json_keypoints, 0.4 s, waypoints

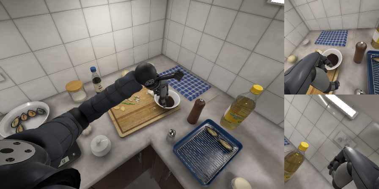R 586 -328 317, 40 -8 -91, 89 -20 40, 0, tips 21 44 80, 17 48 125, 6 44 74, -10 40 66, -22 39 60. L 535 109 194, -6 -32 -95, -98 -14 11, 29, tips 15 -16 124, 15 -77 126, 6 -43 74, -10 -40 66, -22 -39 59. Base. Head 25 46. Camera 123 34 650, 63 29 -72, 42 -91 0
{"right": {"points": [538.1, -318.7, 426.5, 576.6, -326.4, 312.7, 594.5, -330.3, 320.8], "thumb": [20.7, 44.1, 80.2], "index": [17.1, 48.3, 124.7], "middle": [6.2, 43.8, 74.3], "ring": [-9.8, 40.2, 66.1], "little": [-21.8, 39.1, 60.0]}, "left": {"points": [543.1, 147.6, 307.9, 511.5, 106.0, 197.1, 559.4, 112.6, 191.7], "thumb": [15.0, -16.4, 124.4], "index": [14.8, -76.8, 125.8], "middle": [6.0, -43.4, 74.2], "ring": [-9.5, -40.5, 65.6], "little": [-21.5, -39.3, 59.4]}, "base": [0.0, 0.0, 0.000], "head": [0.438, 0.802]}

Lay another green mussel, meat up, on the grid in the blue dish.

{"right": {"points": [538.1, -318.6, 426.5, 576.6, -326.4, 312.7, 594.5, -330.3, 320.7], "thumb": [20.6, 44.2, 80.2], "index": [16.9, 47.6, 124.8], "middle": [6.0, 43.6, 74.8], "ring": [-9.5, 40.1, 66.3], "little": [-22.0, 38.7, 60.1]}, "left": {"points": [543.7, 323.1, 312.5, 521.5, 254.4, 213.7, 562.2, 278.0, 200.2], "thumb": [15.4, -16.0, 124.4], "index": [14.7, -76.9, 125.8], "middle": [6.0, -43.7, 73.8], "ring": [-9.5, -40.5, 65.1], "little": [-21.1, -38.5, 58.6]}, "base": [-0.1, 0.0, 0.000], "head": [0.436, 0.802]}
